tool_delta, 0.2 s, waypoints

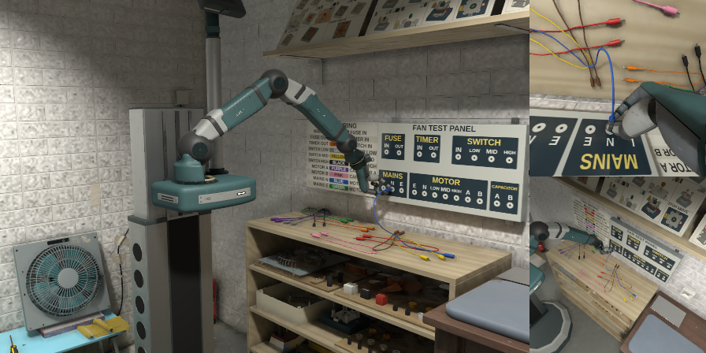R 451 293 1763, 93 32 15, -35 92 18, 1, tips 16 35 124, 16 58 126, 7 45 65. Base. Camera 457, 0 14 99, 100 1 0

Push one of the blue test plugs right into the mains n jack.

R499500502500500500499t500510497i501488496m500500499 B500500500
